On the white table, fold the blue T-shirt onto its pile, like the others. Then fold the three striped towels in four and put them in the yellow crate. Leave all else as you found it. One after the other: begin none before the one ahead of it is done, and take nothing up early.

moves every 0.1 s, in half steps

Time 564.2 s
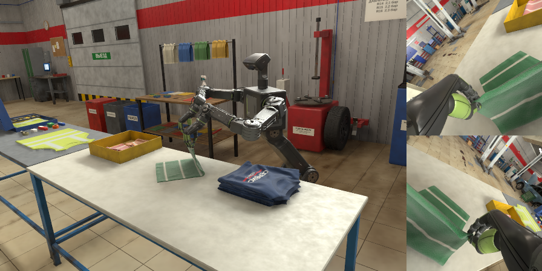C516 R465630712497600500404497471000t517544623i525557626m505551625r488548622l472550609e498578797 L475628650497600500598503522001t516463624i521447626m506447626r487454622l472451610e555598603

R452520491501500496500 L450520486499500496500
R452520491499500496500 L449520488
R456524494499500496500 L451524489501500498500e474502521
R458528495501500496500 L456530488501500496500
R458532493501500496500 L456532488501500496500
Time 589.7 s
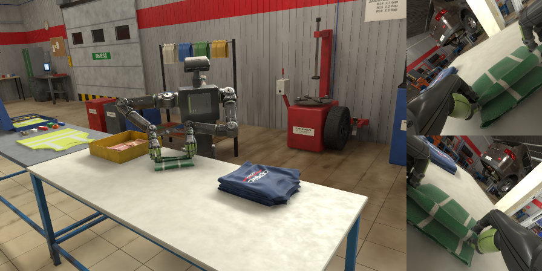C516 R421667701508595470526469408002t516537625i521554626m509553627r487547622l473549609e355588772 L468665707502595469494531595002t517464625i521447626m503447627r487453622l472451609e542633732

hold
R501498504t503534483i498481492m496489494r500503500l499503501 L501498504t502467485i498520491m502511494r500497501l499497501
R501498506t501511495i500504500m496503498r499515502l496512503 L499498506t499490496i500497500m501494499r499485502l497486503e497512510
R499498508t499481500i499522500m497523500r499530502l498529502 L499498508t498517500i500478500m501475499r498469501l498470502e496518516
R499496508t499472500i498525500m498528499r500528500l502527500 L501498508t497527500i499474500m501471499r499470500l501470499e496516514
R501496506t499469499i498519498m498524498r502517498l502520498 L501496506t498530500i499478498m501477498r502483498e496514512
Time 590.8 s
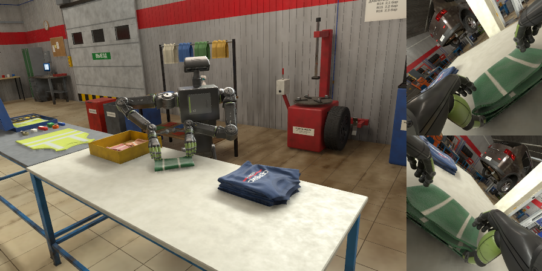C516 R420666703508595470526469408061t515509624i521584625m504585625r488584622l473587610e355587774 L468664710502595470494531595061t515491625i521415625m504415626r488415621l472414609e541640738

R502494502 L502494502502500500500e496512512
R502494502502500500500 L502494502m500500499e495510509
R502494502 L502494502502500500500
R502492500502500500500 L502492502
R502492500 L502492500502500500500
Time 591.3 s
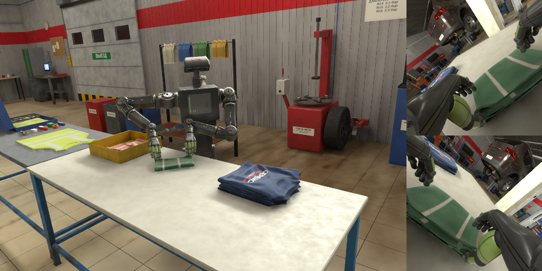C516 R420665704508596472526471408060t515509624i521584625m504585625r488585622l473587610e355586775 L468663710502596471494529596060t515491624i521415625m504415625r488415621l472414609e540642740

R502492500502500500500
R502492500 L500494500
R502492500 L500492500
R502494502500500502500 L502494500502500500500
hold
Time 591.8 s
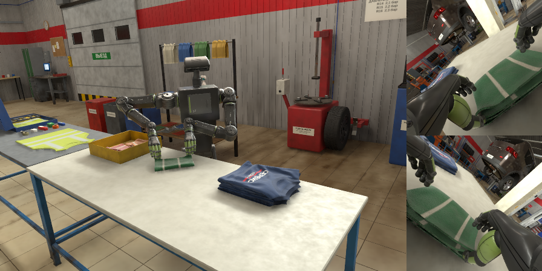C516 R420664704508596473526472408060t515509624i521584625m504585625r488585622l473587610e355586776 L468662710502596472494528596060t515491624i521415625m504415625r488415621l472414609e540642739

hold
hold
hold
R503488496502500500500 L502488498
R503476494504500501500 L503476496504500501500
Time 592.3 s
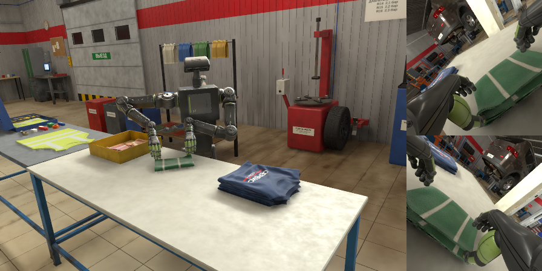C516 R420662703507596474526473407060t515509624i521584625m504585625r488585622l473587610e355585776 L468660710502596473494527596060t515491624i521415625m504415625r488415621l472414609e540641739

R503470494506500501500 L503470494
R503472494 L503472494504500501500
R503476490506500503500 L504476488506500501500e496484485
R504478484508500503500 L504478484508500501500e499476480
R507478481510500503500 L505478480510500501500e501474480
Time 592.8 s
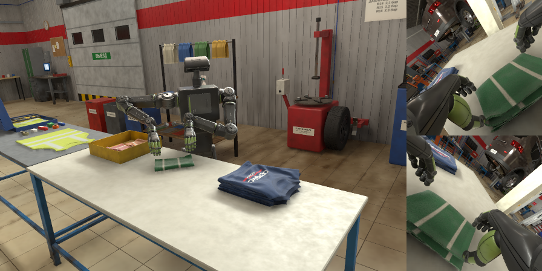C516 R421656700506598480527479406060t515509624i521584625m504585625r488585622l473587610e355584777 L468654707501598479494521598060t515491624i521415625m504415625r488415621l472414609e539637736

R505478480510500503500 L505480478510500501500e500476482
R507478481508500503500 L507480481508500501500e500476482
R506480483508500501500 L506480483508500501500e500478484
R503486490 L503486490e497484490
hold
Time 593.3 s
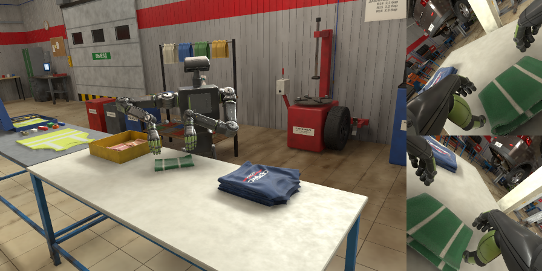C516 R422652696504599487527486405060t515509624i521584625m504585625r488585622l473587610e355586772 L469650702500599486494514599060t515491624i521415625m504415625r488415621l472414609e540632732

L502498502500500500500
hold
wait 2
R504504484508500503500t500505500i500495500m500495500r500495500l500496500 L504506484506500499500t500495500i500505500m500505500r500505500l500504500e503488490
R504510468514500504500 L505512466514500500500e510474483
R506514458516500504500t500501500i500499500m500500501l500496499 L506514458518500500500t500499500i500501500m500500501l500503500e513468480
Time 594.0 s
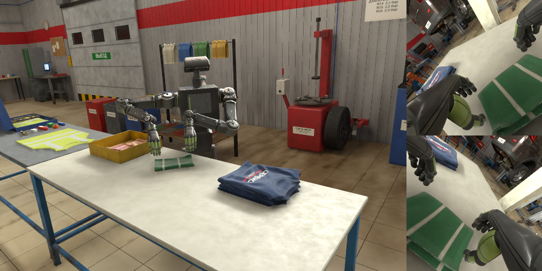C516 R422653693503600492527491404053t515513624i521581625m504581625r488581622l473583610e356587767 L470651699501600491494509599053t515487624i521419625m504419625r488419621l472417610e541629730

R504512458515500506500t500509500i500496500m500499500 L508514459516500502500t501491500i500504500m500502500e513466480
R505512460515500506500t499500500i500499500m500499500 L507514461516498502500t501500500i500501500m500501500e511468481
R505510464516500504500t500507500i500495500m500496500 L507512465516500502500t500492499i500505499m500503499e506468483
R504516472514500504500t500497500i500501500m500499500 L506516473514500502500t499503500i500499500m500501500e506470485
R505522478510500503500t500498500 L505522480512500502500e506474489
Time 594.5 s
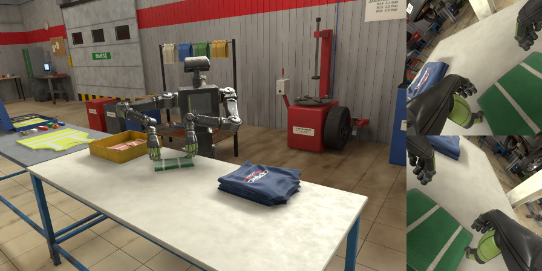C516 R423658683498600507527507404046t515518624i521577625m504579625r488580622l473582609e360592753 L471656689499600507493493600045t515482624i521423625m504421625r488420621l472418610e544620725

R504524484510500503500 L504524484510500499500e503476490
R504524484510500503500 L506524483510500499500e501476490
R504524482510500503500 L506524485510500501500e501478490
R504524484508500503500e516504470 L504524484508500501500e499482492
R503530492506500503500 L503532492506500501500e496496497
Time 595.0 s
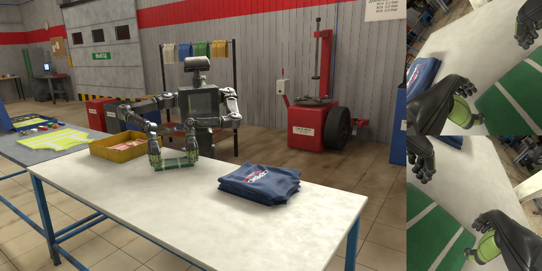C516 R423665678496599516527517405050t515515624i521579625m504580625r488580622l473582609e364594745 L472663684499599517493483598050t515486624i521420626m504421625r488420621l472418610e545614722

R502532500 L502534502
R501522504 L501522504
hold
hold
R502506502 L502506502
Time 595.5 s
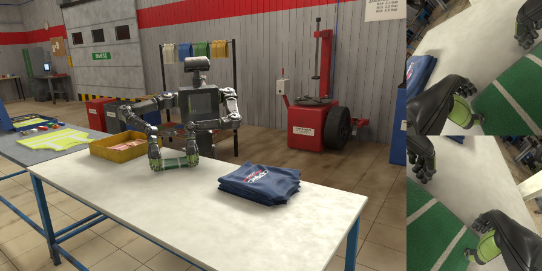C516 R424670678495598517527518405050t515515624i521579625m504580625r488580622l473582609e365595743 L472668684499598518494482598050t515486624i521420626m504421625r488420621l472418610e545616723

R502514502 L502516502
R502512502 L502512502
hold
Lt501500500
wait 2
R500502502i501500500 L502502502
R500506502t501500500 L502506502
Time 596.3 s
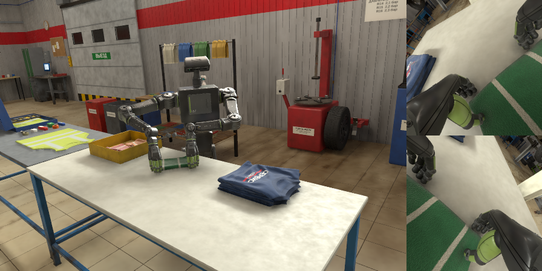C516 R424672678495598517527518405051t515514624i521579625m504580625r488580622l473582609e365596743 L472671684499598517494482598050t515486624i521421625m504421625r488420621l472418610e545617723

hold
R501504504500500500500t501501501i500501501
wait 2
R499506506t501505500i500495500m500495500r500495500l500494500 L501504506t500495500i500505500m500505500r500505500l500504500
R499506510i500494500 L501504508
R498506512m500495500r500495500l500494500 L501504510i500505500m500505500r500505500l500503500
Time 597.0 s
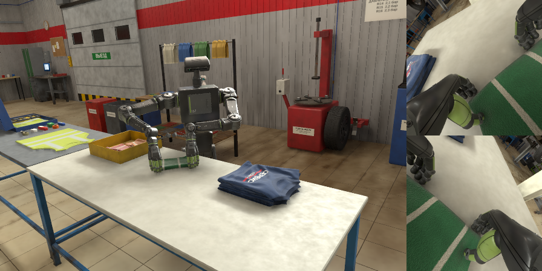C516 R424672678495599516527517405045t515515625i521575626m504576625r488576622l473577609e365596743 L472671685499598517494483598045t514484624i521424625m504425625r488424621l472421610e545618723

R498504512t500505500i500494500m500495500r500495500l500494500 L501504510t501496500i500505500m500505500r500505500l500504500
R498504512t500505500i500494500m500495500r500495500l500494500 L501504510t501496500i500505500m500505500r500505500
R499504510t501505500i500494500m500495500r500495500l500495500 L503504510t501496500i500505500m500505500r500505500l500503500
R499504510t501505500i500493500m500495500r500495500l500495500 L503502510t501496500i500505500m500505500r500505500l500504500
R498504512t501505500i500493500m500495500r500495500l500496500 L501502510t500496500i500505500m500505500r500505500l500504500
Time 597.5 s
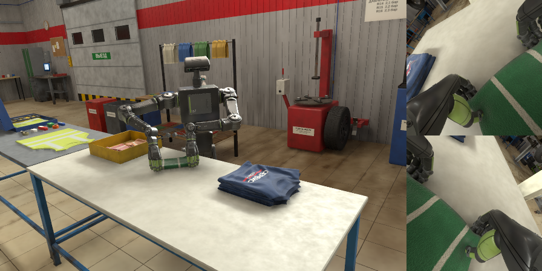C516 R423672680495598517527517405032t514521625i521566626m504568625r488569622l473568609e364596744 L471671686499598518494482598031t515478624i521431625m504432625r488431621l472426610e545618724

R498504512t501506500i500493500m500495500r500495500l500496500 L501502510i500505500m500505500r500505500l500505500
R499506510t501505500i500493499m500495500r500495500l500496500 L501502510t500497500i500505500m500505500r500505500l500505500
R498506512t501505500i500492499m500495500r500495500l500496500 L503504510t501497501i500505500m500505500r500505500l500506500
R496506512t501506500i500492499m500495500r500494500l500496500 L503504510t501497501i500506500m500506500r500505500l500506500
R496506512t501506500i500492499m500494500r500494500l500496500 L503502510t501496500i500506499m500506499r500505500l501506500
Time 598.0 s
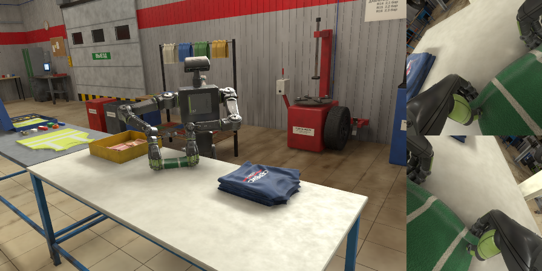C516 R423672681495598517527517405020t514526625i521560627m504562626r488560622l473562609e364596745 L471671688499598518494482598022t515474625i521438626m504438626r488439622l472435610e546618724

R496506514t501501500i500497499m500494500r500494500l500496500 L501504510t500494500i500507499m500507499r500505500l501506500
R496506514m500493499r500494500l500496500 L501504510t500494499i500507499m500507499r500505500l500506500
R496508512m500493499r500494500l500496500 L501504510t500499500i500506500r500505500l500506500
R496508512m500492499r500494500l500496500 L503506510i500506499m500507499r500505500l500506500
R496506514m500492499r500494499l500496500 L503504510i500507499m500507499r500505500l500506500
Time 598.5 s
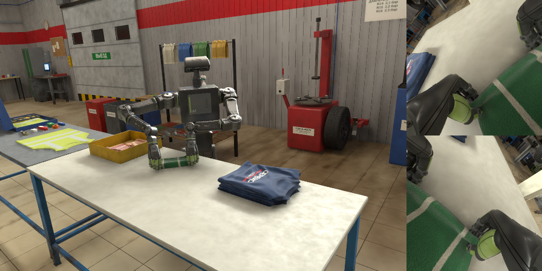C516 R422672683495599517527517405017t515526625i522559626m504555627r488551622l473555609e363595747 L471671690499598518494482598014t516473625i521444626m504445626r488447622l472444610e546619724

Rm500492498l500496500 L503504508i500507499m500507499r500505500l500506499
Rt501511498i499493498m501495497r500499500l500496500 Li500507499m500507499r500504500l500505499
Rt502526493i499486495m501492495l500497500 Lt499494499i500506498m500504498
Rt504538485i498480491m501489493l500498500 Lt500480495i499510496m501506497
Rt504539483i498481491m501487493r500499500 Lt502466489i498516493m501509495
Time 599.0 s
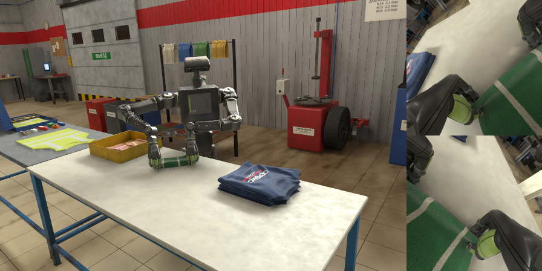C516 R422672684495598517527518405008t515530624i519553624m503553626r488548622l472550609e363595747 L471671690499598518494482598011t516475625i522449626m503449626r488453622l472451609e546619724

Rl500499500 Lt504458482i497521490m502512493
Rt504536484i500482492
Rt503536484m501486493 Lt503461482m500512493
Rt503537484i494483493m501485493 Lt503462483m497511495
Rt503537483i495482492 Li497521490
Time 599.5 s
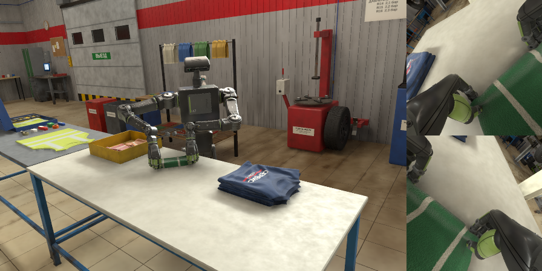C516 R422672684495598517527517405006t517531624i524552625m503552627r488548622l472549609e363595747 L471671691499598518494482598005t517470624i522449626m509450626r488453622l472451609e546619724

Rt503538483i495481492m502485493 Lm497512494
Ri496480491m499484492 Lt503461483i497522490
Lt504461482i497522489m499513493
Rt502539482i497480490 Lt504460482i497523489
Ri497479490
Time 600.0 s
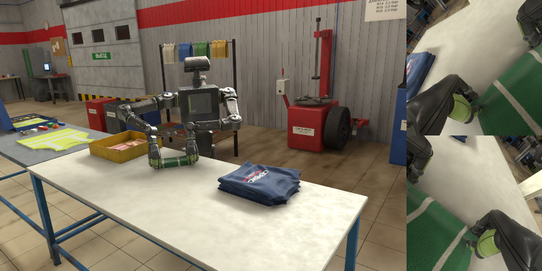C516 R422672684495599517527517405006t517531624i522552626m503552627r488547622l472549609e363595747 L471671691498598518494482598005t516470624i522449626m504450626r488453622l472451609e546619724

hold
R499504504 L504502501m501514493
R499496504498500500500i499478490 L504494503498500500500
R499488504t504539482 L502488502496500499500
R501482506498500500500 L502482502t504459481i496524488m503512493
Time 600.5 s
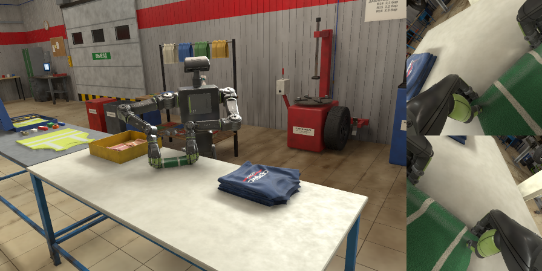C516 R422671684496599516527516405005t516532625i520552626m503552627r488547622l472549609e362595748 L471669691499599517494483598004t516469625i522449626m502451626r488453622l472451609e546619724

R503478508496500499500t504540481 L499478504496500499500
R503476508496500499500 L501476508494500499500
R501474508496500499500 L501474510
R501474508496500499500 L501474508496500499500e499484494
R501474508496500499500 L501474508496500499500
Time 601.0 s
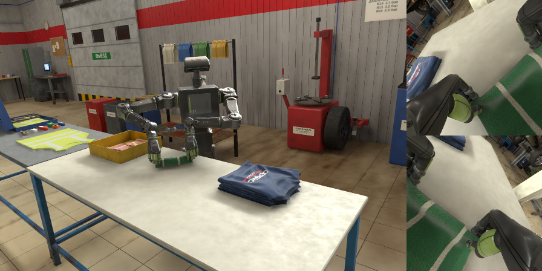C516 R422665685497599512527513405005t516532625i520552626m503552627r488547622l472549609e361593751 L470663692499599513494487599004t516469625i522449626m502451626r488453622l472451609e546616723

R501476508496500499500 L501476508496500499500
R501480508496500499500 L501480506496500499500
hold
hold
hold
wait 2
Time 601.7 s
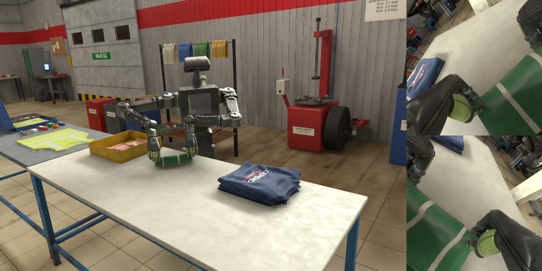C516 R422662686497599510527510404005t516532625i520552626m503552627r488547622l472549609e360592754 L470660693500599511494489599004t516469625i522449626m502451626r488453622l472451609e546614722

R500476514498500500500 L498476514496500501500
R499454524494500497500 L497454524494500501500e495468489
R498446526492500497500 L498446526494500499500e494448483
R498446526494500499500 L499448524494500499500e494442483
R499454522496500499500i498477489 L499454520494500499500e492446487
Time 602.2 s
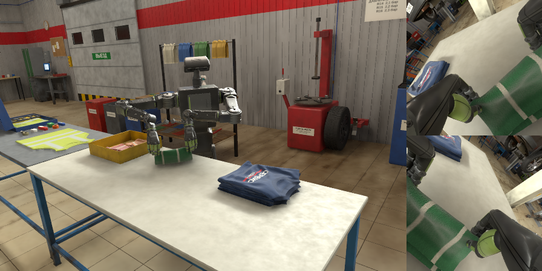C516 R421651691498600506527506404005t516532625i520553626m503552627r488547622l472549609e357589761 L469650697499600506494494600004t516469625i522449626m502451626r488453622l472451609e545605719

R500456516496500499500 L500458516494500499500e493444489
R500460516496500499500 L500460514496500499500e495448491
R500460516494500497500 L500460514496500499500e491460495
R500462516 L500460516496500499500e488460496
R502460514496500499500 L504460515496498499500e492452497
